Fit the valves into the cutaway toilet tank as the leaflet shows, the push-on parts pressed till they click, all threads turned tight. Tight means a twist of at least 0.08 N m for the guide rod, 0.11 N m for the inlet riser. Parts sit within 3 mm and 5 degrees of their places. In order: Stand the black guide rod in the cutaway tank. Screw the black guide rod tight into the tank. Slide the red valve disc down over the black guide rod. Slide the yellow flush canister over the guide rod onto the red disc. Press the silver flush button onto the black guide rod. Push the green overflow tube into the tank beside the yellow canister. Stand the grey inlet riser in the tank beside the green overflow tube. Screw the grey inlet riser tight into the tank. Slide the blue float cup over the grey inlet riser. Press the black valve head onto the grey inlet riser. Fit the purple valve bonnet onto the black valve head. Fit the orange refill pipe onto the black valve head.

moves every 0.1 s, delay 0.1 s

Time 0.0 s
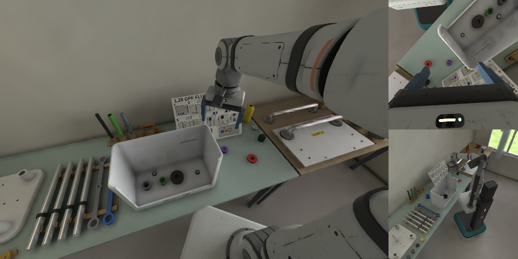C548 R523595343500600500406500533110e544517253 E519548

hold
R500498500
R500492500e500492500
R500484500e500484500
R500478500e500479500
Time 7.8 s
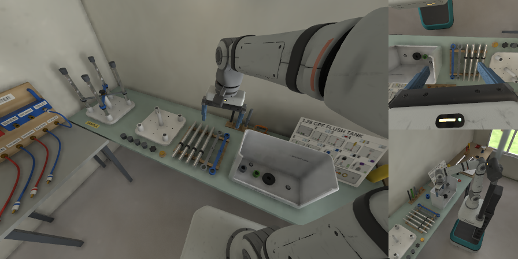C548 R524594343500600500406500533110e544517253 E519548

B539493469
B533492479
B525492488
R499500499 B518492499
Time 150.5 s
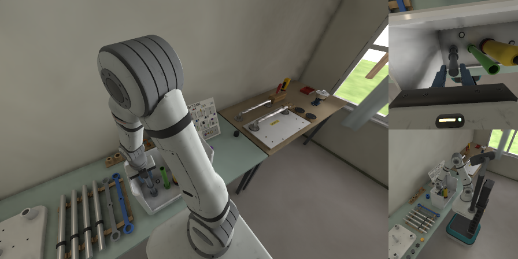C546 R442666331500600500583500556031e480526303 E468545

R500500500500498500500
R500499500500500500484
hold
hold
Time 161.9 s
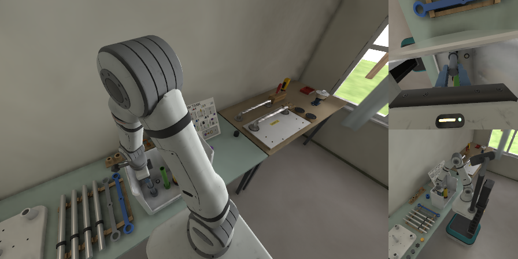C546 R443666331500600500456500590021e480526303 E468545

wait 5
R500501501500500500510
R500500501
hold
hold
hold
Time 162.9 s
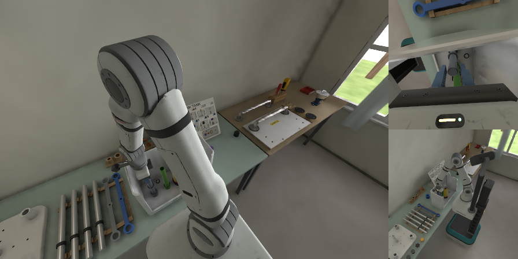C546 R443666331500600500456500590031e480526303 E468545

hold
R501500500500488500500
R501500499500467500500
R500500499500451500500
R500499500500445500500
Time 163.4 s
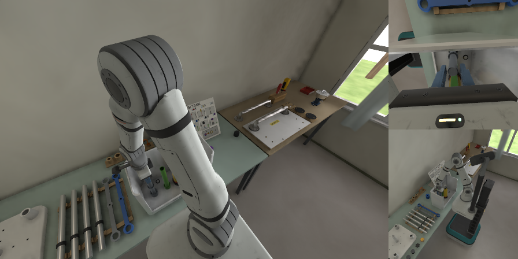C546 R443666331500600500438500578031e480526303 E468545

R500499501500444500500
R500500500500444500500
R500500500500444500500
R500500500500445500500
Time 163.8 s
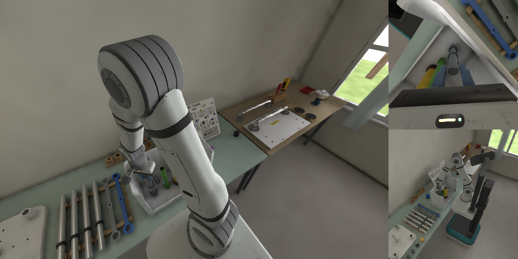C546 R443666331500600500400500499031e480526303 E468545

R500499500500445500500
R500500500500444500500
R500500500500444500500
R500500500500445500500
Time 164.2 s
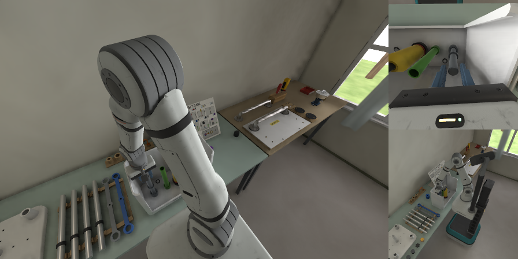C546 R443666331500600500433500426031e480526303 E468545

R500499500500445500500
R500499499500444500500
R500500500500444500500
R500500500500444500500
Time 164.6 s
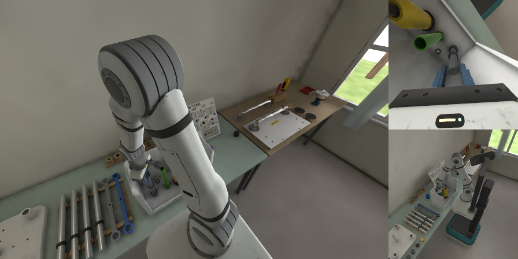C546 R443666331500600500497500400031e480526303 E468545

R500500500500445500500
R500500500500445500500
R500500500500444500500
R500500500500444500500
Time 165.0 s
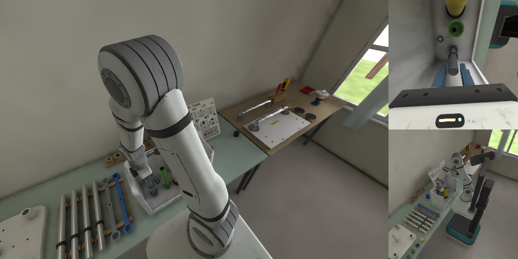C546 R443666331500600500571500429031e480526303 E468545

R500499500500444500500
R500499500500445500500
R500500500500445500500
R501500500500444501500
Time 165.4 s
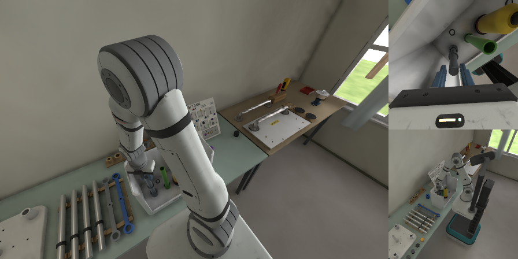C546 R442666331500600500600500504031e480526303 E468545

R500500500500456501500
R500500500500479500500
R500500500500494500500
hold
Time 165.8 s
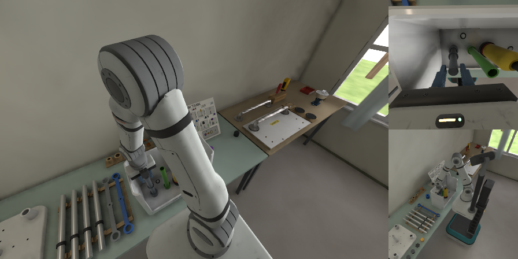C546 R442666331500600500581500559031e480526303 E468545

R501499500500500500484
hold
hold
hold
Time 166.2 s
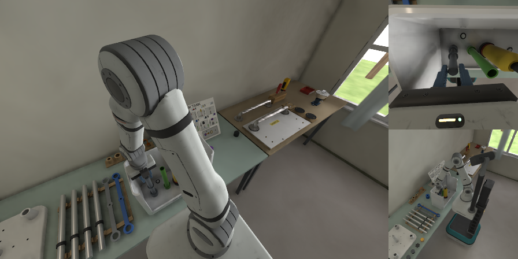C546 R443666331500600500580500560022e481526303 E468545

R500500500
hold
R500500500500512500493
R500500500500533500504
R500500500500549500500
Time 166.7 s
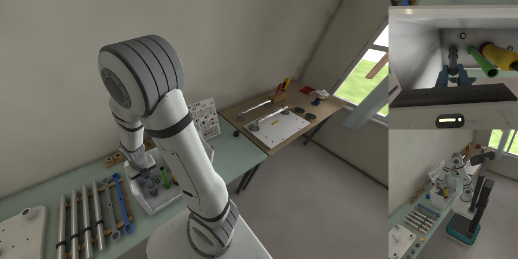C546 R443666331500600500583500555021e480526303 E468545

R500500500500554500500
R500500500500554500500
R500500499500554500500
R500500499500554500500
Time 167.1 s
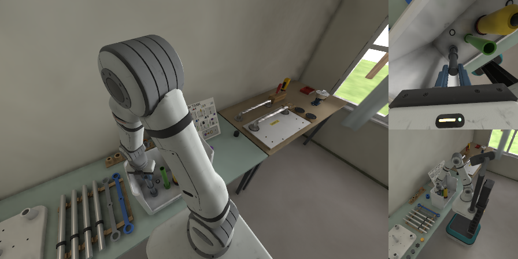C546 R443666331500600500599500486021e480526303 E468545

R500500500500554500500
R500501500500555500500
R500501500500555500500
R500500500500554500500
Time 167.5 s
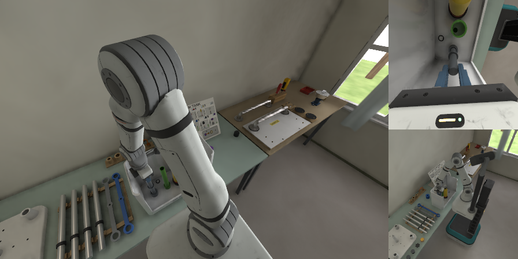C546 R443666331500600500560500420021e480526303 E468545

R500500500500554500500
R500500500500555500500
R500500500500554500500
R500500500499554500500
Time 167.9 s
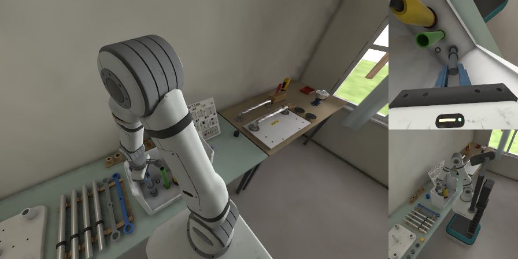C546 R443666331500600500486500401021e480526303 E468545

R500501500499554500500
R500501500500555500500
R500500500500555500500
R500500499500555500500
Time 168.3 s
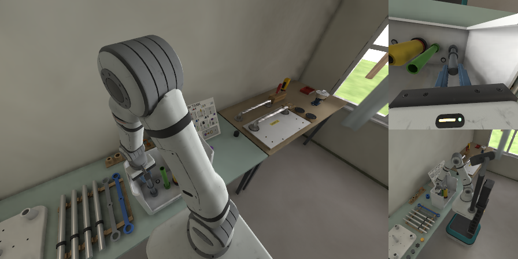C546 R443666331500600500415500447021e480526303 E468545

R500500499500554500500
R500500500500554500500
R500500500500554500500
R500500500500555500500
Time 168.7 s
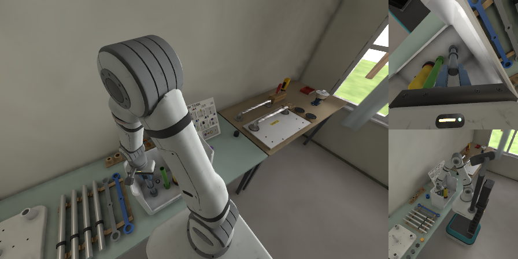C546 R443666331500600500401500513021e480526303 E468545

R500500500500554500500
R500501500500554500500
R500501500500554500500
R500500500500552500500
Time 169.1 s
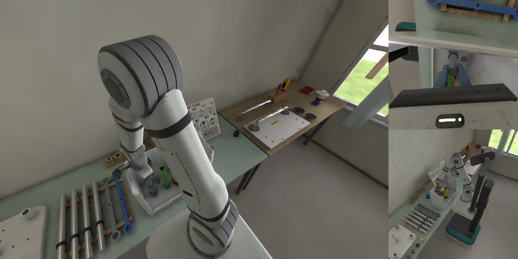C546 R443666331500600500446500584021e480526303 E468545

R500500500500547500500
R500500500500541500500
R500500500500534500500
R500500500500527500500
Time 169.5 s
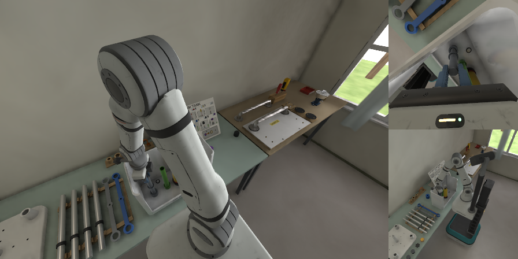C546 R443666331500600500502500600021e480526303 E468545

R500500500500522500500
R500500500500515500500
R500500500500507500500
hold
